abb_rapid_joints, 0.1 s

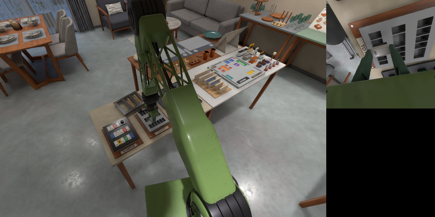R joints -12 56 124 -2 0 81, 690 138 92, 0 0 -100, 92 40 0, 44. Torso joints 869. Head -11 49. Camera 16 181 987, 65 -12 -75, -18 -98 0
MoveAbsJ [-12.3,56.2,124.0,-2.4,-0.4,81.3], vmax, fine, tool0;
g_MoveTo 43.5;
Set_torso [868.5];
Set_head [-10.5,48.9];

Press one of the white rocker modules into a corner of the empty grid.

MoveAbsJ [-13.9,56.4,125.2,-2.8,-1.4,83.6], vmax, fine, tool0;
g_MoveTo 37.5;
Set_head [-10.6,48.9];
